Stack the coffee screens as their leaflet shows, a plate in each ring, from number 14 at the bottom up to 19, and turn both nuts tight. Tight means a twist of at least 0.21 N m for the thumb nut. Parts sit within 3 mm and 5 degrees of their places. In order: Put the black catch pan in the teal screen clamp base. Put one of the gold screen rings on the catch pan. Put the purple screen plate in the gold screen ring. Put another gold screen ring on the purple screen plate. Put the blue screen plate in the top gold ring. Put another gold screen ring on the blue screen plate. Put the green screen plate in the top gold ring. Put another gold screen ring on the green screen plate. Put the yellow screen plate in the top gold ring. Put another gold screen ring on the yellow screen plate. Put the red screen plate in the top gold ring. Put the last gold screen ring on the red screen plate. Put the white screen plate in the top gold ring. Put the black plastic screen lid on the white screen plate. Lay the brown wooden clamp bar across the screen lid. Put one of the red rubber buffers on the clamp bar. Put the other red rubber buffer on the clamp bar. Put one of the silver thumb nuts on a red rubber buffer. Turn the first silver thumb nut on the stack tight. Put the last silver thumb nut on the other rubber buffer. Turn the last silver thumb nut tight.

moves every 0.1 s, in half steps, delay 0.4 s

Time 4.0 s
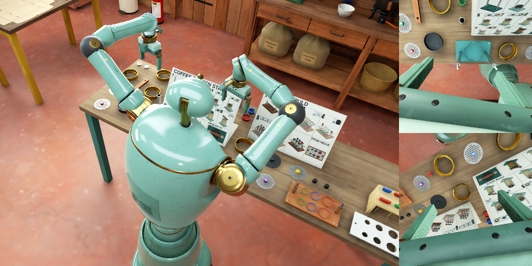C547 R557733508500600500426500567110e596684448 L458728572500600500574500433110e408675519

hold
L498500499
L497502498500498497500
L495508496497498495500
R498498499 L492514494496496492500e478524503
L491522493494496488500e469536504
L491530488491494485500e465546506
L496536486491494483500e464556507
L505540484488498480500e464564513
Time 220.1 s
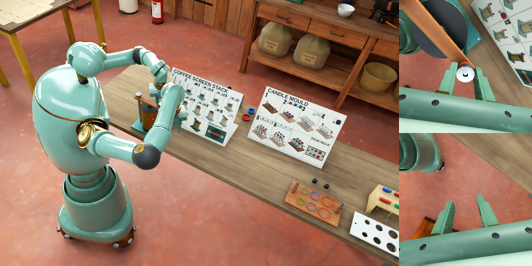C547 R490750480500600500596500527040e472705411 L473769542500600500600500505029e440737601

hold
hold
L497494498
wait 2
L497498498
L497502498500500500515
L497504498500500500511
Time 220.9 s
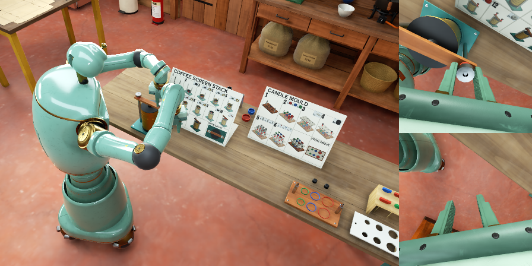C547 R490750480500600500596500527040e472705411 L473769542500600500597500474029e440740600

hold
L498500499
L498500499500492500500
L498498499500450500500
L499498502498406499500
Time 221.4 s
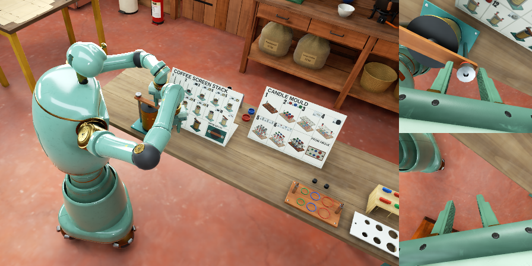C547 R490750480500600500596500527040e472705411 L473769541500600500597500474044e440740600

L499498502498384499500
L499498502498382499500
L500496500498384499500e492454507
L500496500497382500500
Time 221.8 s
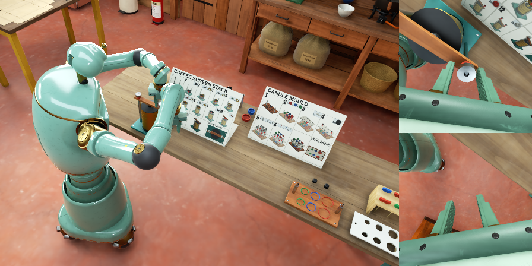C547 R490750480500600500596500527040e472705411 L473769541500600500600500499040e440739600

L500498500497380500500
L500498500500380500500
L500498500500382500500
L497498500498382499500
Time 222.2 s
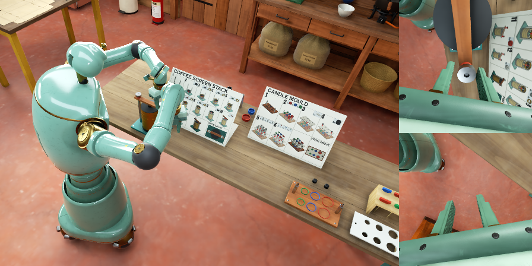C547 R490750480500600500596500527040e471705411 L472769541500600500573500568040e439728603

L497498500498380499500
L499496502498382499500
L500496500498382499500
L498498499497380500500
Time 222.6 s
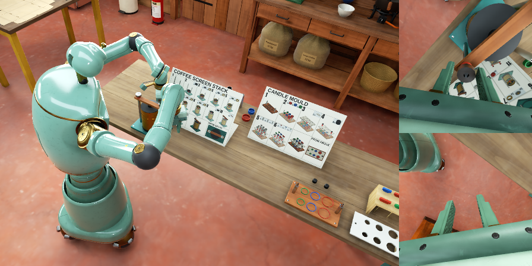C547 R490750480500600500596500527040e471705411 L473769541500600500493500600040e436717603

L497498500497382500500
L499498502500384500500e481446475
L499498502500382500500
L500496500498382499500
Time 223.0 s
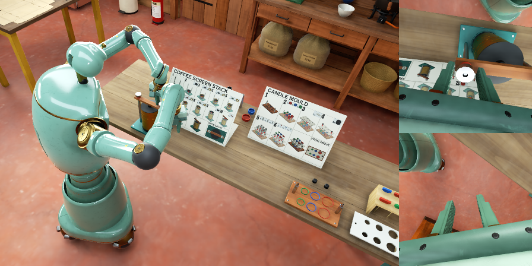C547 R490750480500600500596500527040e471705411 L473769541500600500412500547040e433706601

L499496502498382499500
L499498502498382499500e491476483
L498498499498384499500e501498496
L498498499497382500500e500500500
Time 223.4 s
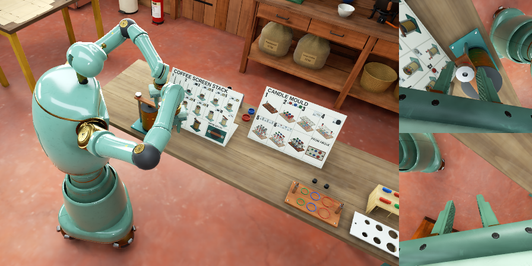C547 R490750480500600500596500527040e472705411 L473769541500600500404500472040e430695596

L499498502497382500500e498498499
L500496500498380499500e500500500
L498498499498382499500e502502501
L497498500498390499460e502502501
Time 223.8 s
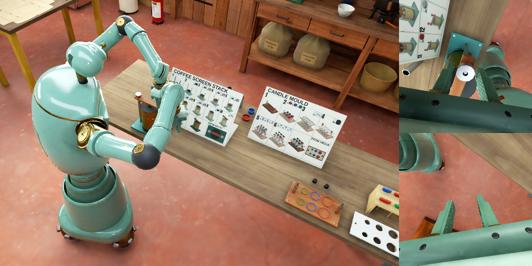C547 R489750480500600500596500527040e471705411 L473768541500600500470500405040e427690592

L497498500500430500500
hold
hold
L499498502500508500500
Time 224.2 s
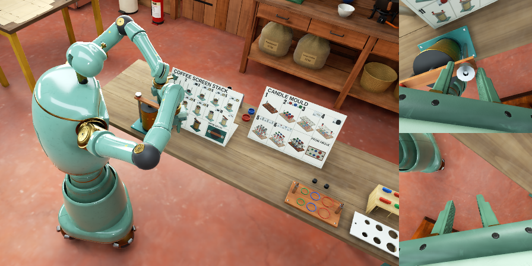C547 R489750480500600500596500527040e471705411 L473768541500600500546500411040e427689592

L499498502500546500500
L497498500502590501500
L497498500502610501500
L498498499502612501500
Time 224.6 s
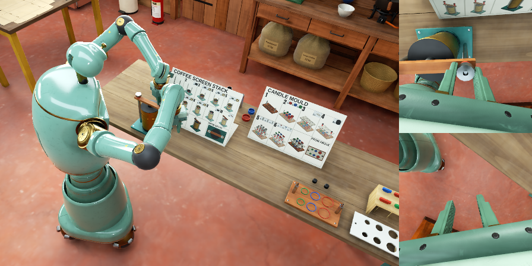C547 R490750480500600500596500527040e471705411 L473768541500600500571500430029e427689592

L498498499502610501500
L498498499502610501500
L498498499502610501500
L498498499502612501500
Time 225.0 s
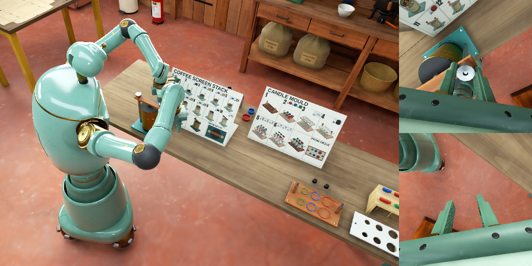C547 R490750480500600500596500527040e471705411 L473768541500600500513500401029e430696597

L498498499500612500500
L497498498500612500500
L497498498501612498500
L497498498501612498500e513552503
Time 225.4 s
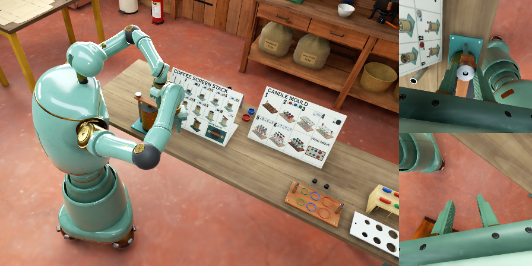C547 R490750480500600500596500527040e471705411 L473768542500600500436500423029e433706601

L497498498501610498500
L498496496501612498500
L497496498501614498500e512548491
L497496498500614500500
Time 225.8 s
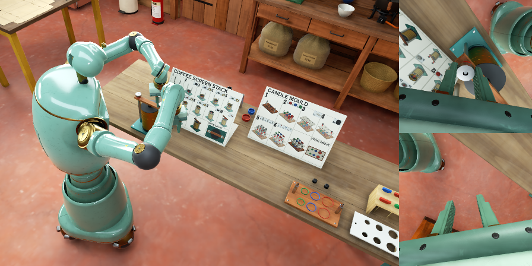C547 R490750480500600500596500527040e471705411 L473768542500600500401500486029e436717603

L495496496500612500500
L495496496500612500500
L495496496500612500500e504522495
L497496498500612500500e501506498
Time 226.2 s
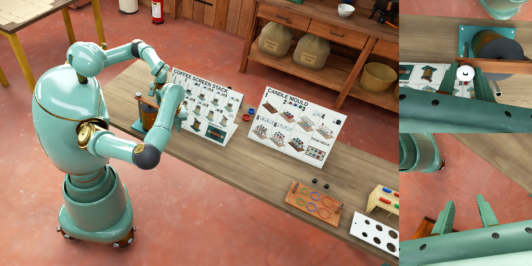C547 R490750480500600500596500527040e471705411 L473768542500600500430500571029e438727603

L497496498503612500500e500494500
L497496498503614500500e500492500
L497496498502614501500e500494500
L496498499502610501500e500496500
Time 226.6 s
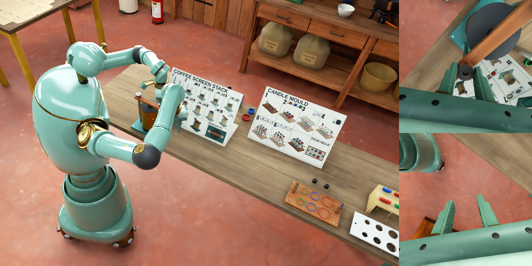C547 R490750480500600500596500527040e472705411 L473768542500600500505500600029e440735601

L496498499501612498500e500498500
L496496499501612498500
L496496499503612500500
L497496498503606500500
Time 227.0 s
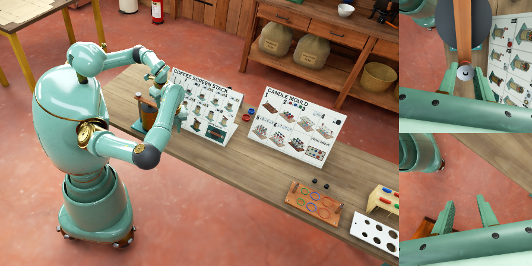C547 R490750480500600500596500527040e472705411 L473768542500600500578500562029e440735601

L497496498500566500500
hold
hold
hold
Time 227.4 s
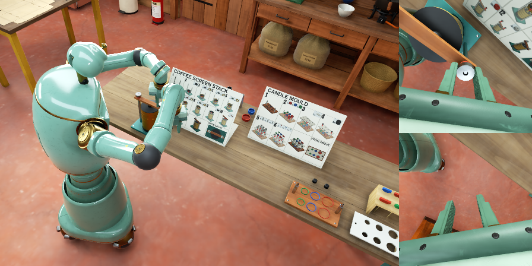C547 R490750480500600500596500527040e471705411 L473768542500600500599500485029e440738600

L497500498
L497504498500500500515
L497504498500500500511
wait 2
L499498502498492499500
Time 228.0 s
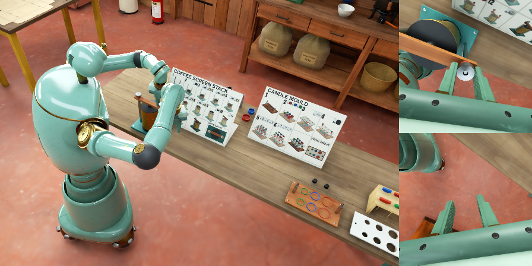C547 R490750480500600500596500527040e471705411 L473768542500600500594500466029e441740599

L499498502498450499500
L500498500500406500500
L500498500500386500500
L500498500498382499500e493458512
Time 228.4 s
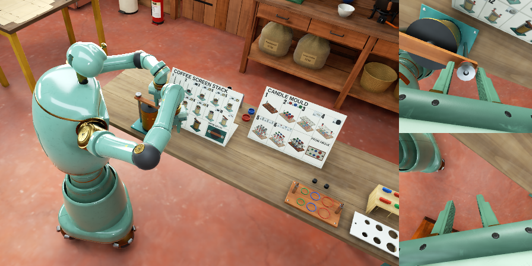C547 R490750480500600500596500527040e472705411 L473769541500600500594500466040e441741599

L497498500498382499500
L497498500498382499500
L500498500497384500500
L500498500497382500500
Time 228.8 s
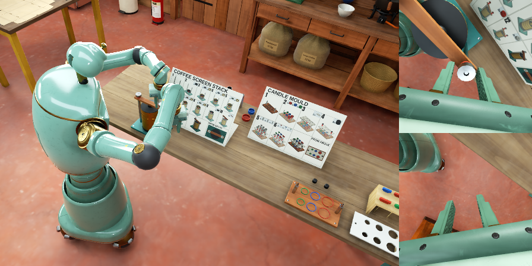C547 R490750480500600500596500527040e472705411 L473769541500600501597500523040e440734601

L500498500498382499500
L499498502498382499500
L497498500498382499500
L497498500499382502500
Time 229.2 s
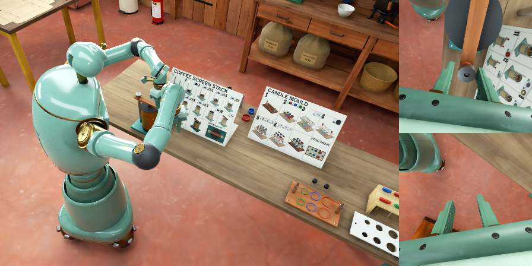C547 R490750480500600500596500527040e472705411 L473769541500600500544500590040e438724603

L500498500499382502500
L500498500498382499500
L497498500498384499500
L497498500500380500500
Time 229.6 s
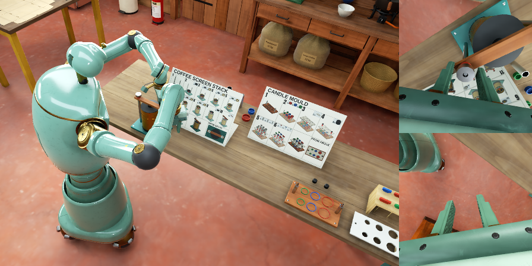C547 R490750480500600500596500527040e472705411 L473769541500600500458500591040e435713603

L499498502500380500500
L500498500498382499500e479444468
L499498502498382499500
L499496502498384499500e486466476
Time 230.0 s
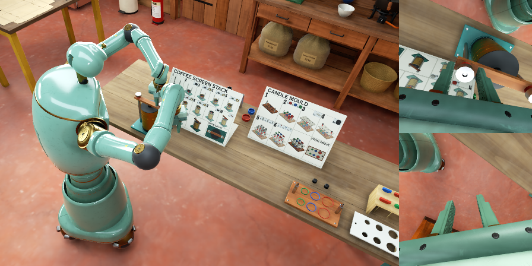C547 R490750480500600500596500527040e472705411 L473769541500600500407500536040e432703600

L500496500498382499500e495488491
L500498500497380500500e500498497
L498498499497380500500e500500500
L497498500498380499500e500502503
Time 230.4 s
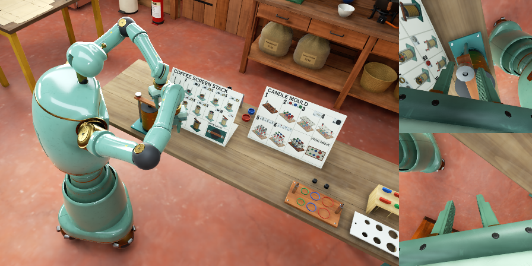C547 R490750480500600500596500527040e471705411 L473768541500600500419500441040e428691593

L497498500498380499500e500500500
L500500500498388499460e500498497
L500500500500430500500
L497498500
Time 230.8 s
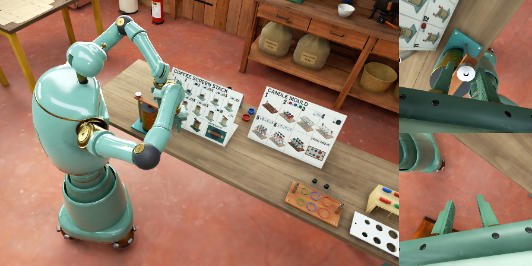C547 R490750480500600500596500527040e471705411 L473768541500600500494500400040e427689592

hold
L497498500500508500500
L497498500500546500500
L497498500502590501500
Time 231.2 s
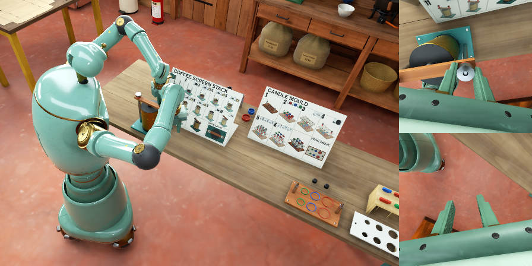C547 R490750480500600500596500527040e471705411 L473768541500600500563500423029e427689591

L497498500502610501500
L497498500502612501500
L497498500502612501500
L497498500502612501500
